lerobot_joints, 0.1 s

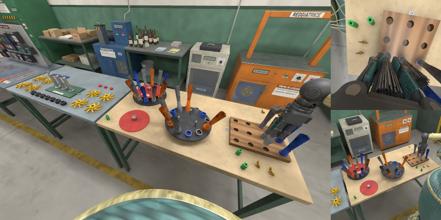R joints 125 68 57 116 102 85 -33, 633 -393 162, -1 1 -100, 97 -24 -1, 26. Torso joints 622. Base. Camera 129 21 628, 72 21 -66, 28 -96 0
{"j1.pos": 124.9, "j2.pos": 68.4, "j3.pos": 57.1, "j4.pos": 115.6, "j5.pos": 101.6, "j6.pos": 85.0, "j7.pos": -33.0, "grip.pos": 23, "t1.pos": 621.9, "forward.pos": 0.0, "left.pos": 0.0, "turn_left.pos": 0.0}

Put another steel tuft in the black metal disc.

{"j1.pos": 123.9, "j2.pos": 62.4, "j3.pos": 58.1, "j4.pos": 112.7, "j5.pos": 105.7, "j6.pos": 84.2, "j7.pos": -31.0, "grip.pos": 0, "t1.pos": 621.9, "forward.pos": 0.1, "left.pos": 0.0, "turn_left.pos": 0.0}
